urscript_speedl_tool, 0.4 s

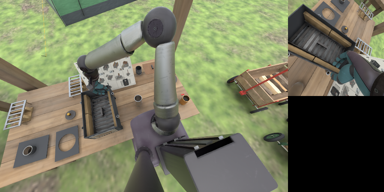R -263 570 313, 46 88 11, -86 47 -20, 24, tips 15 27 124, 24 66 125, 6 66 125, -10 40 66, -22 39 60. Base. Camera 800, 0 90 44, 100 0 0

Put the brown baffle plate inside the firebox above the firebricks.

speedl(in_tool([-0.157, -0.136, 0.100, -0.19, 0.53, 1.17]), a=5)
rq_move(189)
set_thumb([0.000, 0.000, 0.000])
set_index([0.000, 0.000, 0.000])
set_middle([0.000, 0.000, 0.000])
set_ring([0.000, 0.000, 0.000])
set_little([0.000, 0.000, 0.000])
set_base([0.000, 0.000, 0.000])
